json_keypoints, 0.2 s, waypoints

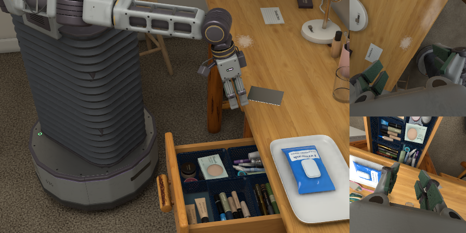R 817 -117 316, 24 12 -96, -70 70 -9, 49. L 580 312 419, 0 0 -100, 0 -100 0, 112. Camera 1390 -1099 1232, -48 58 -66, 79 61 -3
{"right": {"points": [788.7, -131.3, 431.7, 841.7, -141.4, 319.1, 792.8, -92.5, 313.0]}, "left": {"points": [580.3, 312.2, 539.3, 580.0, 246.2, 419.3, 579.8, 378.1, 419.2]}}

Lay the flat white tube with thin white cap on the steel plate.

{"right": {"points": [788.5, -131.2, 407.7, 841.7, -141.2, 295.2, 792.8, -92.2, 289.1]}, "left": {"points": [580.1, 312.2, 516.2, 580.1, 246.1, 396.3, 579.9, 378.1, 396.2]}}
